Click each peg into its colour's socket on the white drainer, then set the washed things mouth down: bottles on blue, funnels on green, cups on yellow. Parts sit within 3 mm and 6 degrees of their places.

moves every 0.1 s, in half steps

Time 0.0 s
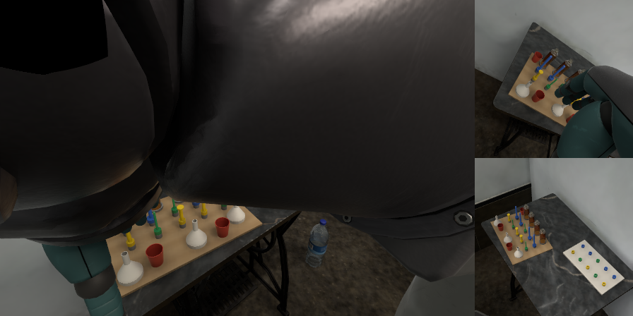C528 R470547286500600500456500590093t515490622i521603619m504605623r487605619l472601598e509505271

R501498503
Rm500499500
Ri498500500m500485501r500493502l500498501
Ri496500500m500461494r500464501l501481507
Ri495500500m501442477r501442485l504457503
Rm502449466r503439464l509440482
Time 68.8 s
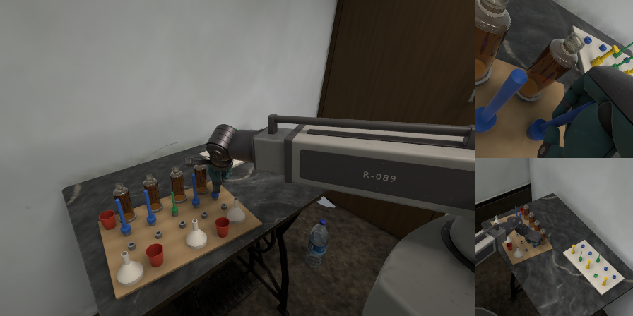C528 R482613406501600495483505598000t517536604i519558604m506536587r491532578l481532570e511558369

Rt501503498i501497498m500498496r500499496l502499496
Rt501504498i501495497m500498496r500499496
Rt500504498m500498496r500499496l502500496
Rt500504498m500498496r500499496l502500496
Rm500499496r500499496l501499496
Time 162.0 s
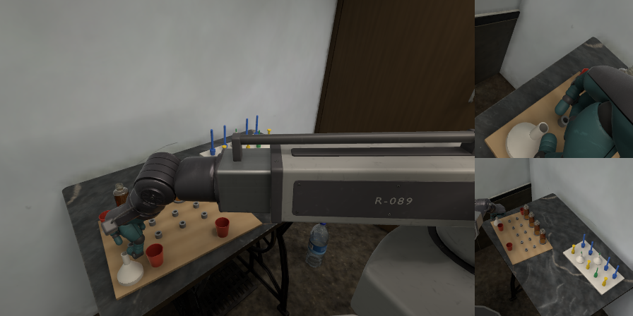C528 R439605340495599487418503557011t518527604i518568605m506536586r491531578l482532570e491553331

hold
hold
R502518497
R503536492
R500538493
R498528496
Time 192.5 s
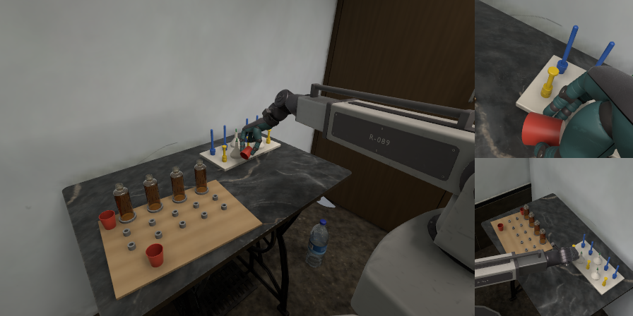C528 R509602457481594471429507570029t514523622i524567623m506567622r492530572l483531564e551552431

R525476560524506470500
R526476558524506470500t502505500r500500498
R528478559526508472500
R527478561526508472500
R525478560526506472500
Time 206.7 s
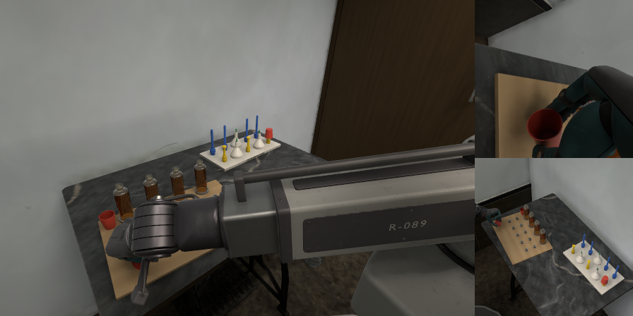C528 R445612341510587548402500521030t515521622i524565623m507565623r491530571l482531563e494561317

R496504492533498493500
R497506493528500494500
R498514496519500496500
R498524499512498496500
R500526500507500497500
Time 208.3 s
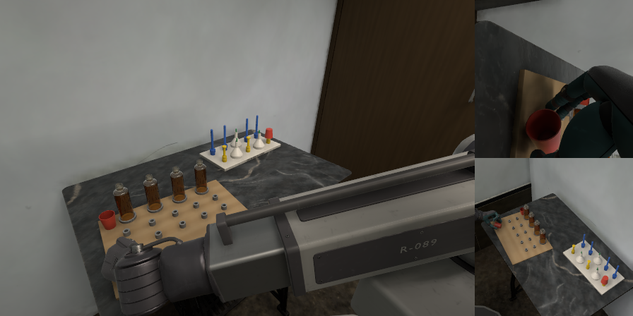C528 R444618340513575565402500520048t515514622i524577624m507577623r492531575l482531567e490571307

Rt500503500r500501503l501501502
Rt500503500l501501502
Rr500500502l500501502
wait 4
R501498503
hold
hold
hold
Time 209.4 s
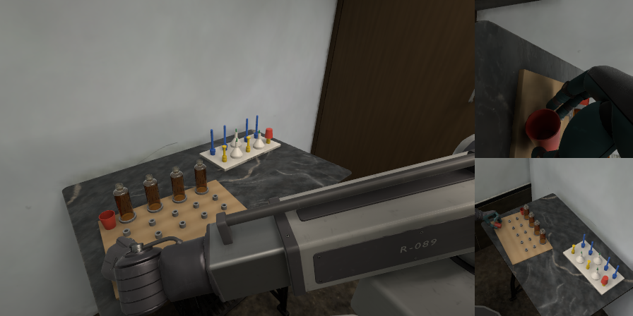C528 R444618340513575565402500520046t515517622i523578623m507577623r492531578l482532570e490571307

R502496504486498503500
R503494507473498504500
R502494508465500506500
R502494508462500506500
R502494508462498506500
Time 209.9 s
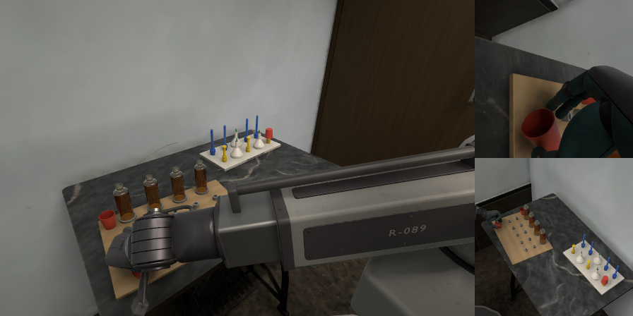C528 R444617341509590543402501519046t515517622i523578623m507577623r492531578l482532570e492565316

R503496509465498506500
R502496511465498506500
R501496510462498506500
R502496508462500506500
R503498509465500506500
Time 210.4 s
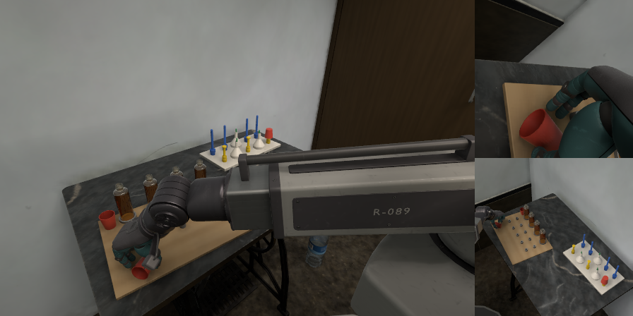C528 R444616341504599511402502518046t515517622i523578623m507577623r492531578l482532570e495561330

R503500509465498506500
R502500508462498506500
R502500508462500506500
R502500508464500507500
R501502510464500507500
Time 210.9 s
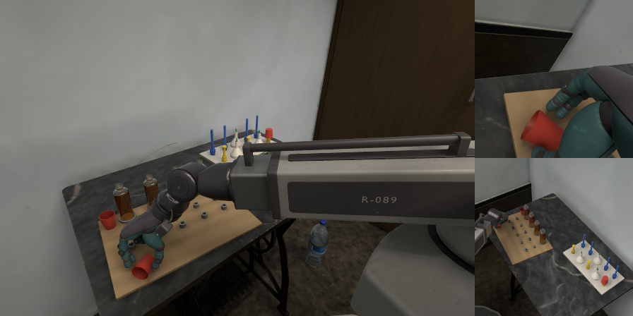C528 R445617342497597478401501516046t515517622i523578623m507577623r492531578l482532570e498563344

R501502510463498505500
R502502508463498505500
R502504508462500506500
R502504508462500506500
R502504508464498507500
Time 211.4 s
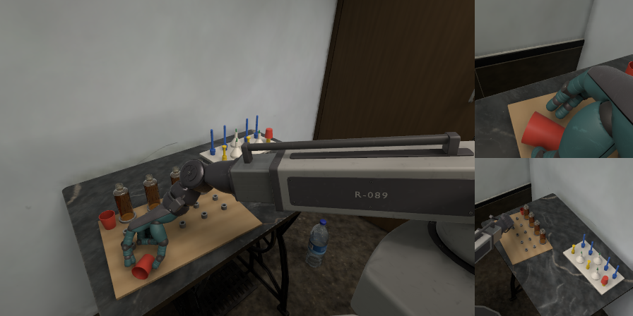C528 R445617343493584447401501515046t515517622i523578623m507577623r492531578l482532570e499569358

R502506508465498506500
R502506508465498506500
R502504508468500505500
R501502506473500504500
R502502504484500502500
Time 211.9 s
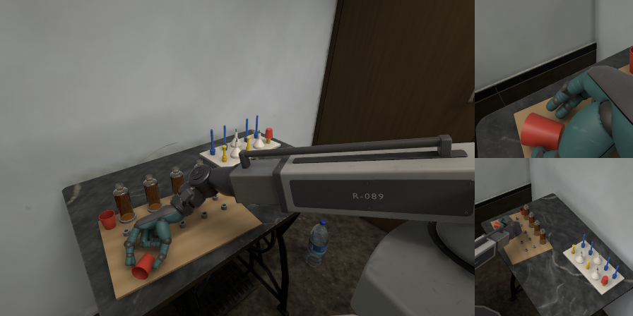C528 R445618343489566426401500514046t515517622i523578623m507577623r492531578l482532570e499579368

hold
hold
R504500501500502500500
R509502501500504500500i500499500m500498500
R506502502500504500500t500504500i500495500m500495500
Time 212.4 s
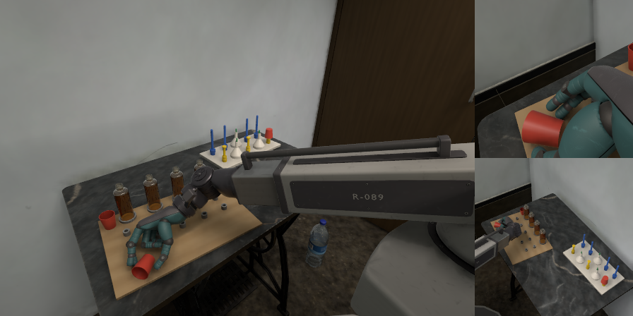C528 R446618343488566425401500516045t515517622i523578623m507576623r492531578l482532570e501580368

hold
Rt500504500i500495500m500495500
Rt500504500i500496500m500495500
Ri500496500m500495500
Rt500504500i500496500m500495500
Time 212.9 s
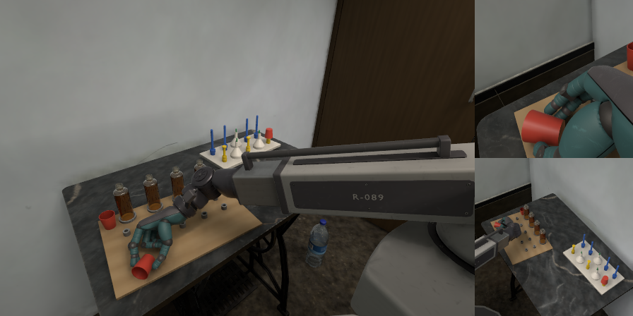C528 R446618343488566426401500516032t515523622i523570623m507568623r492531578l482532570e501580368

Rt500504500i500496500m500495500
Rt500499500i500496500m499500500
Rt500504499i500499500m499498499r500500498l501500500
Rt500506499r500499496l501499497
Rt500507498m500497499l501499496
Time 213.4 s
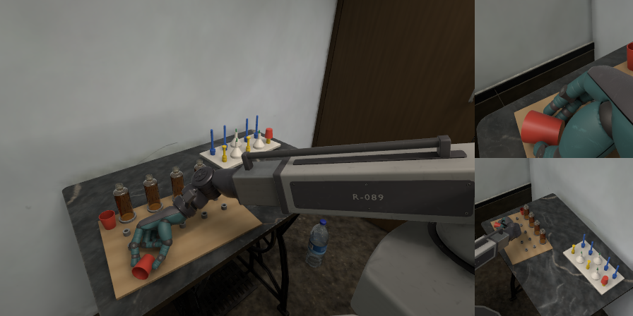C528 R446618343488566426401500516030t515524622i524569623m506567623r492531576l482532568e501580368

Rt500506499i500498500r500499496l501499496
Rr500499496l501500497
Ri500497499m500496499r500499496l501500498
R501494503
R502476504
R507456512503502499500
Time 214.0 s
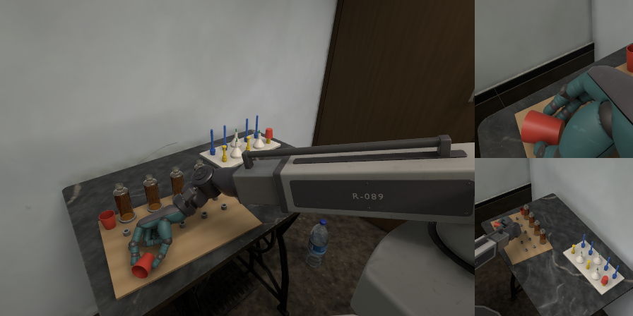C528 R446616343488566426401500516029t515524622i524569623m506566623r492529572l483531564e501578368

R517444535511504495500
R529444562518506490500
R535452581523508487500
R539460590525510483500
R541462594527510484500
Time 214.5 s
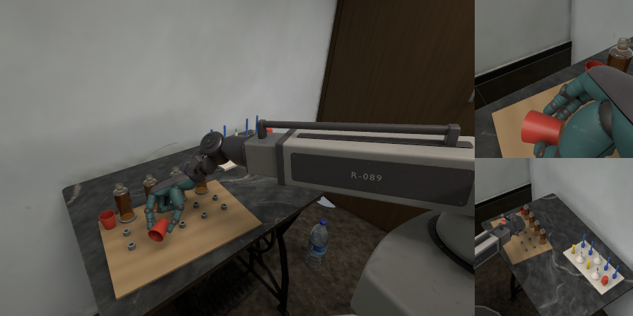C528 R453603360490578438403506523029t515524622i524568623m506566623r492529572l483531564e507561374

R543462595527510484500
R543464595528510483500
R543464595528510483500
R541464594528510483500
R541464594529510485500t502506499i499498500m500497499r500500498l501500500
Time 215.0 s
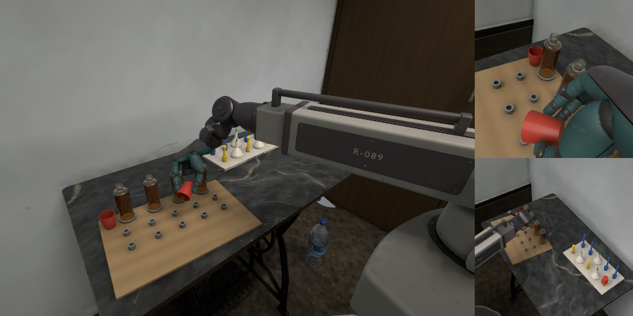C528 R465594386498592461407513535029t515524622i524568623m506566623r492529572l483531564e513545384

R540464596529510485500
R540464596528510483500
R542470597528510483500
R542478597530510484500
R542488597531510482500t499505499
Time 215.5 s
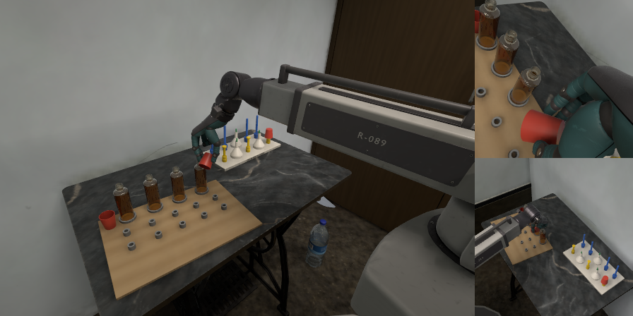C528 R476585412509598485413515547029t516524622i523569623m506566623r492530571l483531564e517534393

R542498600531510482500
R542504600530510484500
R544506601531512482500
R544508601531512482500
R542508600531510482500
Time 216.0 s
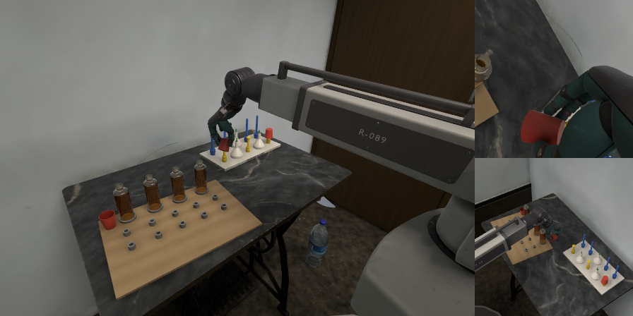C528 R489586439524597510421514560029t515524622i523569623m506566623r492530571l483531564e518535402

R541508601531510482500
R541506601531510482500
R542508600530510484500
R542508600530510484500
R543508602531510482500
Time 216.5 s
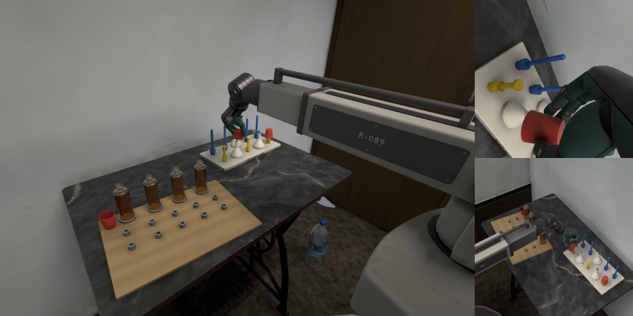C528 R501587466541586531429508570029t515524622i523569623m506566623r492530571l483531564e518540414

R541510598531510482500
R537514589527510484500
R531520573522508488500
R519532548515504491500
R510538525509502494500
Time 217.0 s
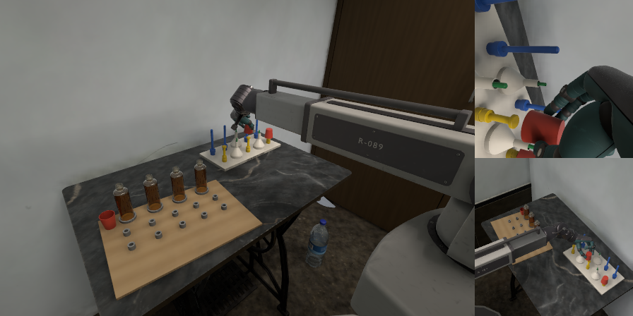C528 R510591487553572544436501577029t515524622i523569623m506566623r492530571l483531564e518551425

R503526509504500498500
R501510503
hold
hold
hold
hold
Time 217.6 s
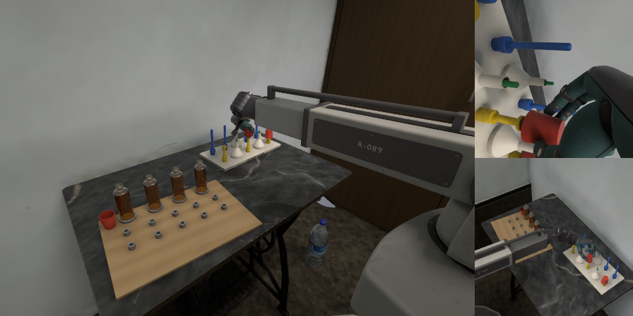C528 R510594488554571546436500577029t515524622i523569623m506566623r492530571l483531564e518554426

R501506503494500501500
R501512503489500502500
R499518502
R499524502497500501500
R499530502
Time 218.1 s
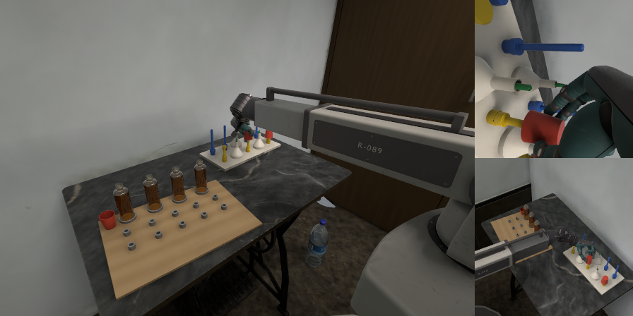C528 R510599488554573542436503577029t515524622i523569623m506566623r492530571l483531564e518556427

R501532503
R502530501
R502524501
R502514501
hold
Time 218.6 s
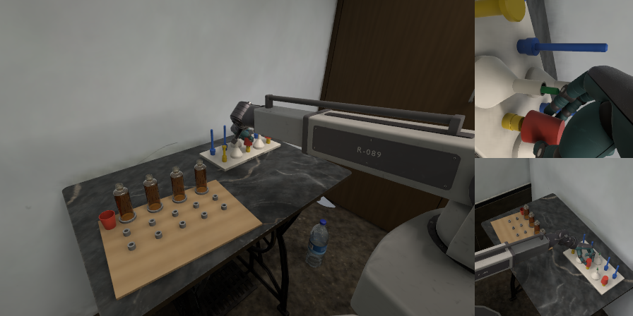C528 R510605488554573542436503577029t515524622i523569623m506566623r492530571l483531564e518561428

hold
hold
R500504500499500502500t499506499m500498500
R500506500498500503500t499504499i500498500
R502504501t500501500i500499500m500499500r500500499
Rt501499500i500501500m500500499r500500499
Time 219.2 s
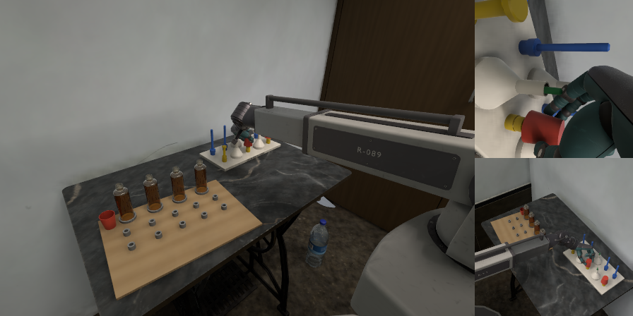C528 R510606488553574541436503576030t515523622i524569623m506567623r492530571l483531564e518562428

Rr499500500
Rt500499500i500501500m500501500r499500500
Rt500499500i500502500m500501500r500500499
Rt500497500i500503500m500503500r500500499
Rt500494500i500507500m500509500r500500502l500500502
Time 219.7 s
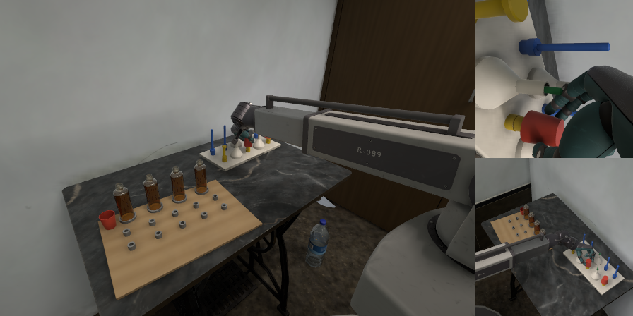C528 R510606488552574541436503576035t515521622i524572623m506570623r492530572l483531564e518562428

Rt500492500i500509500m500511500r500501503
Rt500495500m500509500l500500502
Ri500503500r499501503l500501502
Rr499501503l500501502
Rl500501502
Rr500501502l500501502
Rr500500501l500501502
Rl500501502
